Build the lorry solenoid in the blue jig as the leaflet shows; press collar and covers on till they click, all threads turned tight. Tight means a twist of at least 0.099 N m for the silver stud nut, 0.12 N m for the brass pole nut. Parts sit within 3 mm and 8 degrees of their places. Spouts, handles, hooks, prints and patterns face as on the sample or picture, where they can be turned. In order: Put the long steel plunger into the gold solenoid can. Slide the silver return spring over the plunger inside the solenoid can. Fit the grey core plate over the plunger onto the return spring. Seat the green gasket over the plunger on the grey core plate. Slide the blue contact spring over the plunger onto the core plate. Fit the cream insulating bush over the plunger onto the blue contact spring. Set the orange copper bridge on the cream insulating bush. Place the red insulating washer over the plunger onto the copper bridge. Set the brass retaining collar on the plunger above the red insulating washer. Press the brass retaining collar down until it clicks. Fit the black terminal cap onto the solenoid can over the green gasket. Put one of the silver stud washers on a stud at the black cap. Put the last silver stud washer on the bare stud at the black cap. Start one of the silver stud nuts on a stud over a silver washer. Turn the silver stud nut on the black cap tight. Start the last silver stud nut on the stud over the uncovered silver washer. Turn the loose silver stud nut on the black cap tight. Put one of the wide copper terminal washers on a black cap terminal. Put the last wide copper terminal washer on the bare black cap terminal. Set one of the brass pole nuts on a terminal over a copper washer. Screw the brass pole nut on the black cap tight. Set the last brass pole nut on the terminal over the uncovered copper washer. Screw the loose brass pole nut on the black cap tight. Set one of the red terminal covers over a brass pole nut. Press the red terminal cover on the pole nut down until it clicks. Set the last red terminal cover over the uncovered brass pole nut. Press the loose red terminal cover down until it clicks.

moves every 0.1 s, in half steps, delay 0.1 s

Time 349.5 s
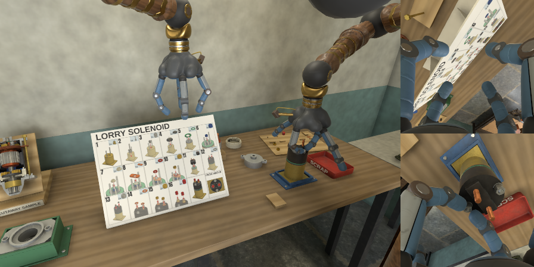C525 R592609427507600507575490566014t500485662i641500661m500518662r358500661e657499485 L484564424500600500599500516083t500551679i552500679m500449678r448500679e441471331

R502498499m500496501
R506498500499504502500t500502498i501500499m500497497
R504500499499514504500t500507495i496500504m500490492r503500503
R502500499494530507500t500512491i493500506m500483485r507500506
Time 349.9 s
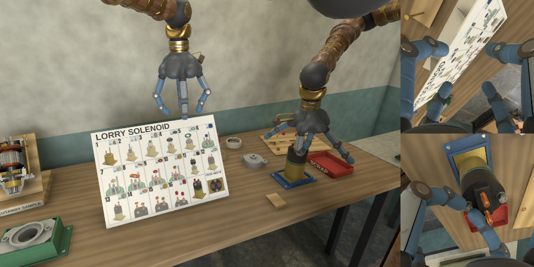C525 R592608428509599510566487574010t500485662i645500658m500515662r354500658e657498485 L484563424500600500599500516083t500551679i552500679m500449678r448500679e441471331

R500500500491552510500t500508495i492500506m500488491r509500507
R502500501490580520500i492500506m501489492r507500506
R504500499490600526500i492500506m501488492r507500505
R504500499494606529500t500508494i493500505m501487491r507500505e625596465
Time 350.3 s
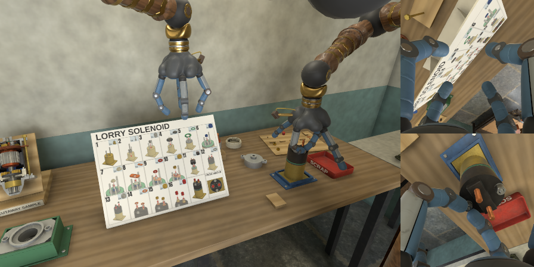C525 R592608428501600501593499536007t500487661i636500665m499514661r362500665e676509483 L484564424500600500599500516083t500551679i552500679m500449678r448500679e441471331

R502500499499596527500t500506496i496500503m501491494r503500502
R502502499499556516500t500502498i502500498m500497498r497500498
R501502498499512504500t500500499i505500496m500501500r495500496
R500502500500474494500t500499499m500502500r496500497
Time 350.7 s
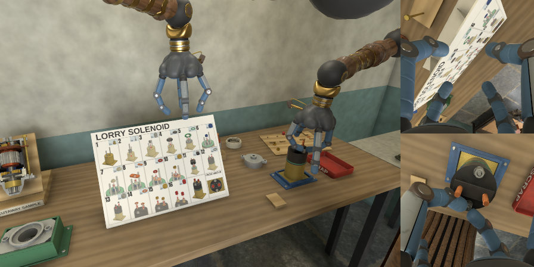C525 R592608427486599502597514482007t500486662i633500668m500513660r365500667e689522478 L484563423500600500599500516083t500551679i552500679m500449678r448500679e441472331

R498502499502446486500t500498500m500503501
R501500498504420478500
R501498498506400473500t500498500m500502500
R499498498512392472500
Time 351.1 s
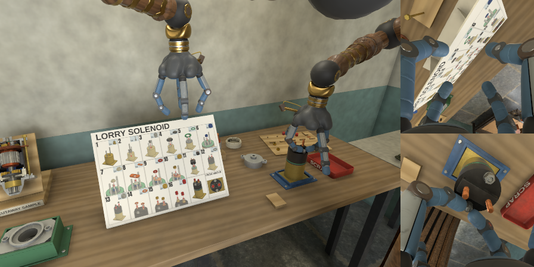C525 R592609428498600501596501529012t500485662i636500665m500516661r362500664e671506484 L484564424500600500599500516083t500551679i552500679m500449678r448500679e441472331

R499498496515402477500
R503498497508442488500
R504498499501480496500
R506498500500498500500t500499500i502500499r499500499
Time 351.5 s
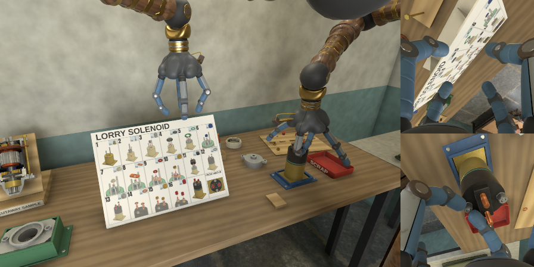C525 R591609427509599510564486576014t500484661i636500665m499517661r362500664e655496485 L483564423500600500599500516083t500551679i552500679m500449678r448500679e441471331

Rt500498501i505500496m500500501r495500496
Ri507500495m500501502r494500495
Rt500502501i508500494m501499502r493500494
R501500498500498500500t500504501m501497501
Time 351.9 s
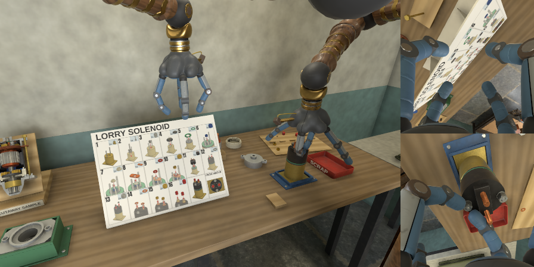C525 R592608428509599510564486576016t500482662i642500661m500518662r358500661e654496485 L484563424500600500599500516083t500551679i552500679m500449678r448500679e441471331

Rm500496501
Rt500505500m500495500
Rt500505500m500501500
R502500499500502500500t500500499m500499499
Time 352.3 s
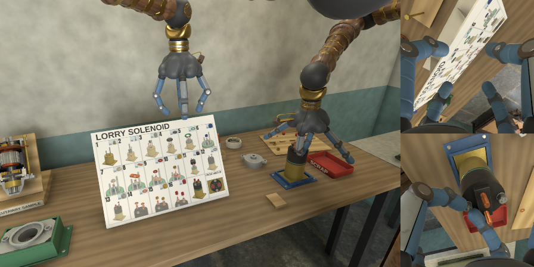C525 R592608428509599511563486576008t500487663i646500657m500515664r354500658e654496485 L484563424500600500599500516083t500551679i552500679m500449678r448500679e441471331

R502500499500506500500t500505495i498500502m500489492r503500503
R502500499497516503500t500511490i494500505m500480485r508500506
R502500499496526505500t500514488i491500508m500476480e537522502
R502500499494532507500i491500507m500477481r508500506
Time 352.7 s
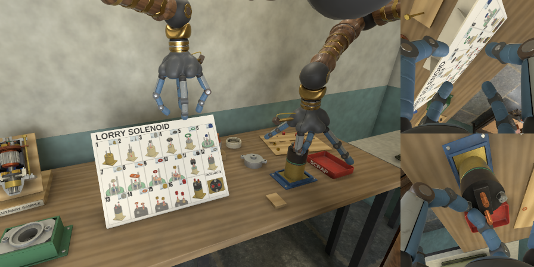C525 R592608428509599508570488571007t500487662i643500661m500514662r359500662e658499485 L484564424500600500599500516083t500551679i552500679m500449678r448500679e441471331

R502500499494534507500t500515487i492500506r508500506
R502500499496532507500i492500506r508500505
R503500497496532507500i492500505r508500505
R503500497495532509500i492500505r508500505
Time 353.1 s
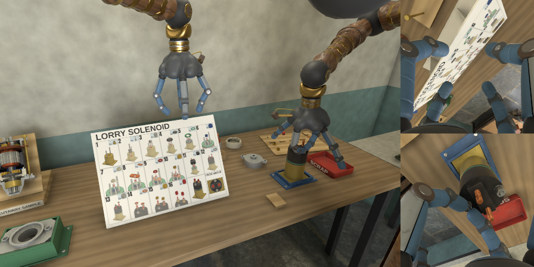C525 R592608428505600503585494552007t500487663i633500668m500514662r369500669e667504485 L484563424500600500599500516083t500551679i552500679m500449678r448500679e441471331

R503500497497532510500m500478482r508500505
R502500499497534510500i493500504r508500505
R502500499497532510500i494500503r509500504
R503500497497532510500
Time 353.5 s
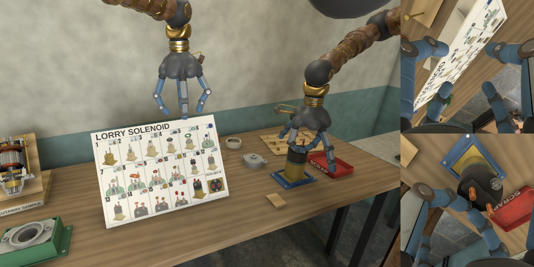C525 R592608428499600500596501529006t500487663i624500673m500514662r378500674e676509484 L484563424500600500599500516083t500551679i552500679m500449678r448500679e441471331

R503500497498530508500i496500502r505500502
R501502498499518504500i496500502
R501502498501506502500t500511490i497500501m500484488
Rt500503497i501500500m500495497r499500500
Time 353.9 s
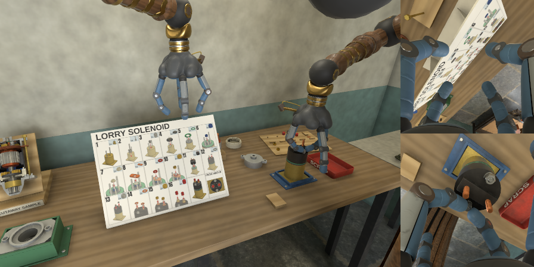C525 R592608428495600499599506512007t500487663i619500676m500514662r384500676e680512482 L484563424500600500599500516083t500551679i552500679m500449678r448500679e441471331

Rt500499500i503500499m500501500
Rt500498500
Rt500497500m500502500
Rt500497500m500503500
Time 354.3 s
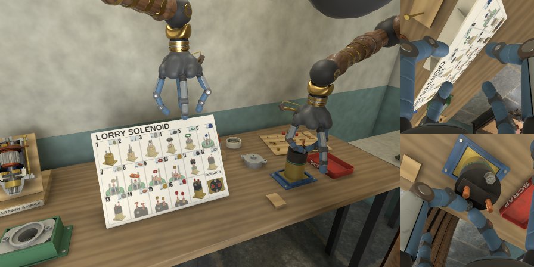C525 R591608427494600499599506512009t500486663i621500675m501515662r382500676e680512482 L484564424500600500599500516083t500551679i552500679m500449678r448500679e441471331

R502500499t500497500m500504500
hold
Rt500498500i503500498r497500498
Ri512500492m499500501r485500491
